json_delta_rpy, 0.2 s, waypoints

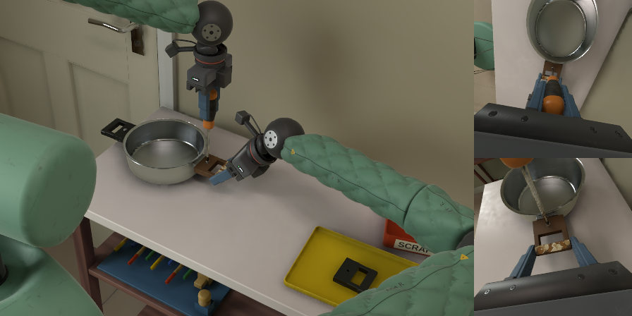R 754 106 47, -1 68 -73, 100 1 0, 66. L 755 150 201, -1 0 -100, 100 2 -1, 28. Base. Camera -202 -455 972, 68 38 -62, 51 -86 4

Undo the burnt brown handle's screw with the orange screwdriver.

{"right": {"position": {"x": -0.1, "y": 0.0, "z": 0.1}, "rotation": {"roll": 0.1, "pitch": -0.1, "yaw": 0.0}, "grip": 0.51}, "left": {"position": {"x": -0.8, "y": 1.0, "z": -3.7}, "rotation": {"roll": 0.3, "pitch": -0.4, "yaw": 28.8}, "grip": 0.00}, "base": {"forward": 0.2, "left": 0.0, "turn_left": 0.0}}
